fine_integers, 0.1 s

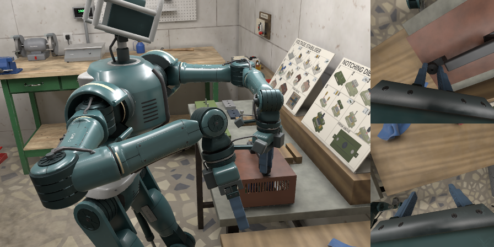R 443 -354 1053, 33 -10 -94, 31 -93 21, 80. L 473 -24 989, 0 0 -100, 33 95 0, 25. Base. Camera 534 -976 1524, -28 88 -38, 96 29 -4
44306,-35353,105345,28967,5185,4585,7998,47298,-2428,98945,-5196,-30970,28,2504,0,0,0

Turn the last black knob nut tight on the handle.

44314,-35385,105305,28968,5185,4579,7998,47431,-2437,98945,-12553,-28837,-87,1920,-13,-11,-1
